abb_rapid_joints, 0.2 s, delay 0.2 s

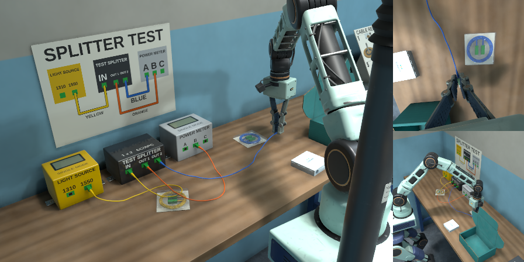R joints 13 38 -15 88 9 57 44, 524 -224 53, -4 -1 -100, 96 26 -4, 8. Torso joints 314. Base. Camera -343 555 617, 79 -41 -45, -48 -88 -4
MoveAbsJ [13.5,37.8,-14.8,87.8,9.1,57.3,44.2], vmax, fine, tool0;
g_MoveTo 8.1;
Set_torso [313.9];
Set_base [0.0,0.0,0.0];

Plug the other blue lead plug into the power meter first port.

MoveAbsJ [12.7,30.2,-9.4,93.0,6.3,57.2,28.7], vmax, fine, tool0;
g_MoveTo 0.0;
Set_base [0.1,0.0,0.0];
